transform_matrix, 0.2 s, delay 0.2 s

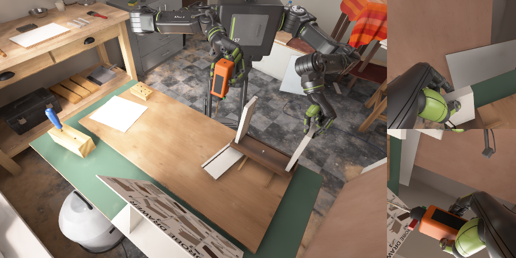R 585 -154 1231, 89 -33 -32, 34 94 -1, 37, tips 15 20 124, 24 72 125, 7 72 125, -10 43 56, -22 42 51. L 640 157 1065, 36 -24 -90, -56 -83 0, 2, tips 16 -35 124, 16 -58 126, 7 -45 63, -10 -43 56, -22 -42 51. Base. Camera 1116 -229 1594, -67 -1 -74, -3 100 1
right matrix: -0.301 0.338 0.891 0.585 0.093 0.941 -0.325 -0.154 -0.949 -0.015 -0.315 1.231; gripper: 0.037; thumb: 0.015 0.020 0.124; index: 0.024 0.072 0.125; middle: 0.007 0.072 0.125; ring: -0.010 0.043 0.056; little: -0.022 0.042 0.051
left matrix: 0.746 -0.562 0.357 0.640 -0.506 -0.827 -0.243 0.157 0.432 0.001 -0.902 1.065; gripper: 0.002; thumb: 0.016 -0.035 0.124; index: 0.016 -0.058 0.126; middle: 0.007 -0.045 0.063; ring: -0.010 -0.043 0.056; little: -0.022 -0.042 0.051
base: 0.000 0.000 0.000

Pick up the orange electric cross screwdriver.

right matrix: -0.308 0.142 0.941 0.590 0.022 0.990 -0.143 -0.066 -0.951 -0.023 -0.308 1.193; gripper: 0.022; thumb: 0.016 0.054 0.113; index: 0.022 0.055 0.121; middle: 0.005 0.055 0.119; ring: -0.011 0.042 0.056; little: -0.021 0.042 0.051
left matrix: 0.747 -0.562 0.356 0.640 -0.505 -0.827 -0.245 0.157 0.432 0.004 -0.902 1.065; gripper: 0.000; thumb: 0.023 -0.074 0.102; index: 0.025 -0.015 0.099; middle: 0.007 -0.045 0.064; ring: -0.011 -0.042 0.056; little: -0.021 -0.041 0.051
